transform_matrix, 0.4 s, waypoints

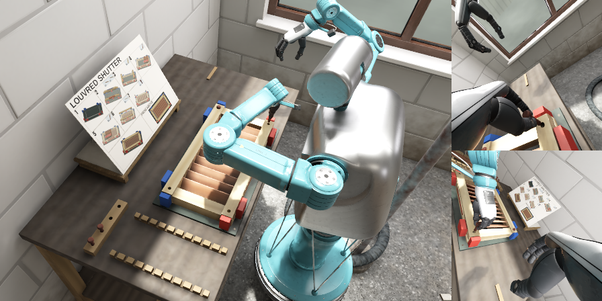R 342 -360 234, 1 0 -100, 87 50 0, 48, tips 15 15 124, 21 78 125, 4 78 125. L 335 -156 103, 0 0 -100, -26 97 0, 0, tips 15 -38 124, 16 -58 125, 7 -45 63. Base. Camera 189 851 1040, 19 -62 -76, -93 -37 7
right matrix: -0.499 0.867 0.005 0.342 0.867 0.499 -0.001 -0.360 -0.004 0.004 -1.000 0.234; gripper: 0.048; thumb: 0.015 0.015 0.124; index: 0.021 0.078 0.125; middle: 0.004 0.078 0.125
left matrix: -0.966 -0.259 0.000 0.335 -0.259 0.966 0.001 -0.156 -0.001 0.001 -1.000 0.103; gripper: 0.000; thumb: 0.015 -0.038 0.124; index: 0.016 -0.058 0.125; middle: 0.007 -0.045 0.063
base: 0.000 0.000 0.000

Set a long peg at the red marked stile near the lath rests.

right matrix: -0.499 0.867 0.006 0.342 0.867 0.499 -0.001 -0.360 -0.004 0.004 -1.000 0.234
left matrix: -0.966 -0.258 0.002 0.334 -0.258 0.965 -0.034 -0.154 0.007 -0.033 -0.999 0.101; thumb: 0.016 -0.051 0.120; index: 0.018 -0.046 0.121; middle: 0.007 -0.045 0.062
